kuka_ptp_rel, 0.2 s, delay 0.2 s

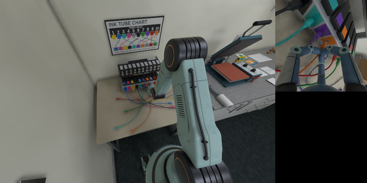R joints 5 42 124 0 -41 61, 570 -55 893, 77 -7 -63, 23 -90 38, 1, tips 0 -10 133, 5 3 131, -8 6 133. Torso joints 310. Base. Head -14 52. Camera 42 191 1556, 60 -15 -78, -25 -97 0

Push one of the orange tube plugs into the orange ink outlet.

PTP_REL {A1 -0.19, A2 0.48, A3 -1.53, A4 0.24, A5 1.10, A6 -0.08}
GRIP(0.0)
SET_thumb({thumb_x 0.0, thumb_y 0.9, thumb_z -0.1})
SET_index({index_x -1.0, index_y -1.0, index_z -1.1})
SET_middle({middle_x 1.9, middle_y -1.0, middle_z -1.0})
SET_base({forward -0.3, left 0.0, turn_left 0.00})
